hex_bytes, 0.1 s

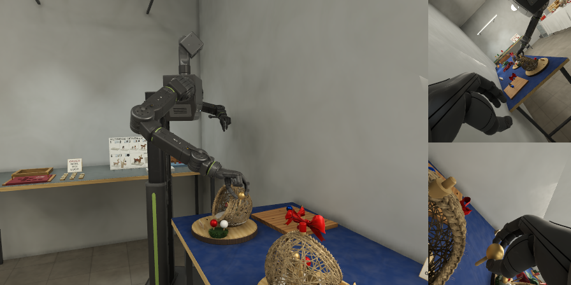R 92 295 1057, 37 88 -31, 92 -39 0, 23, tips 13 21 104, 20 56 105, 5 56 105, -8 35 47, -18 35 43. L 67 107 1967, 10 91 -41, -23 42 88, 22, tips 12 -22 104, 20 -56 106, 5 -57 105, -8 -34 56, -18 -33 50. Base. Camera 473, 0 10 100, 100 2 0

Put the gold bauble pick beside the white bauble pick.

79970F8327A77E5865E658008008008008008008008008008008008008008008008058007FE800800800B97800800800800800800800800800800800800800800800800800800
